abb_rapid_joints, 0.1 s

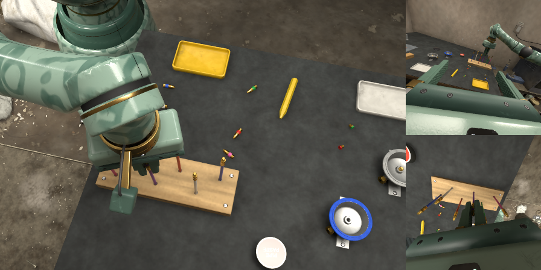R joints 101 17 -63 51 120 -135 -75, 675 -198 119, 1 0 -100, -42 -91 -1, 7. L joints -5 60 36 139 119 -45 172, 454 257 240, 66 -74 -10, -74 -67 6, 110. Torso joints 204. Camera 861 -238 627, -32 24 -92, 60 80 0
T_ROB_R: MoveAbsJ [100.6,17.5,-63.1,50.5,120.4,-135.3,-75.4], vmax, fine, tool0;
T_ROB_R: g_MoveTo 7.3;
T_ROB_L: MoveAbsJ [-4.5,60.3,36.2,138.8,118.8,-45.0,172.2], vmax, fine, tool0;
T_ROB_L: g_MoveTo 110.0;
Set_torso [204.4];

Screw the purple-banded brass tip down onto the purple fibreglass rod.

T_ROB_R: MoveAbsJ [103.4,18.2,-70.2,49.9,123.2,-130.4,-47.6], vmax, fine, tool0;
T_ROB_R: g_MoveTo 5.4;
T_ROB_L: MoveAbsJ [-4.5,60.4,36.2,138.8,118.9,-45.0,172.3], vmax, fine, tool0;
